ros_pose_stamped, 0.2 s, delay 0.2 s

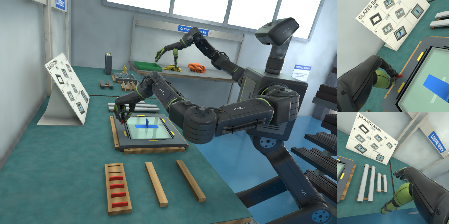R 497 -306 293, 17 0 -99, 99 0 17, 96, tips 15 -12 123, 21 106 124, 4 106 125, -13 107 122, -28 104 102. L 606 118 90, 8 0 -100, -99 7 -8, 0, tips 14 -38 125, 23 -51 126, 6 -54 125, -10 -43 56, -22 -42 51. Base. Camera 378 952 454, 5 -94 -34, -98 -10 14
right_pose: {position: {x: 0.4973, y: -0.3056, z: 0.2934}, orientation: {x: 0.703, y: 0.706, z: 0.059, w: 0.059}}
right_gripper: {position: 0.0960}
right_thumb: {thumb_x: 0.0150, thumb_y: -0.0120, thumb_z: 0.1231}
right_index: {index_x: 0.0211, index_y: 0.1056, index_z: 0.1242}
right_middle: {middle_x: 0.0039, middle_y: 0.1063, middle_z: 0.1253}
right_ring: {ring_x: -0.0125, ring_y: 0.1067, ring_z: 0.1216}
right_little: {little_x: -0.0282, little_y: 0.1044, little_z: 0.1022}
left_pose: {position: {x: 0.6063, y: 0.1180, z: 0.0902}, orientation: {x: -0.680, y: 0.732, z: -0.028, w: 0.030}}
left_gripper: {position: 0.0000}
left_thumb: {thumb_x: 0.0143, thumb_y: -0.0376, thumb_z: 0.1246}
left_index: {index_x: 0.0234, index_y: -0.0509, index_z: 0.1258}
left_middle: {middle_x: 0.0062, middle_y: -0.0538, middle_z: 0.1254}
left_ring: {ring_x: -0.0100, ring_y: -0.0429, ring_z: 0.0558}
left_little: {little_x: -0.0219, little_y: -0.0418, little_z: 0.0507}
base: {forward: 0.0000, left: 0.0000, turn_left: 0.000}

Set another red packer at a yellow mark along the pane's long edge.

right_pose: {position: {x: 0.4971, y: -0.3062, z: 0.2933}, orientation: {x: 0.703, y: 0.706, z: 0.059, w: 0.059}}
left_pose: {position: {x: 0.6216, y: 0.0418, z: 0.0874}, orientation: {x: -0.783, y: 0.621, z: -0.020, w: 0.039}}
left_thumb: {thumb_x: 0.0173, thumb_y: -0.0476, thumb_z: 0.1216}
left_index: {index_x: 0.0226, index_y: -0.0500, index_z: 0.1248}
left_middle: {middle_x: 0.0059, middle_y: -0.0499, middle_z: 0.1235}
left_ring: {ring_x: -0.0101, ring_y: -0.0432, ring_z: 0.0557}
left_little: {little_x: -0.0216, little_y: -0.0418, little_z: 0.0506}
base: {forward: 0.0001, left: -0.0001, turn_left: 0.000}
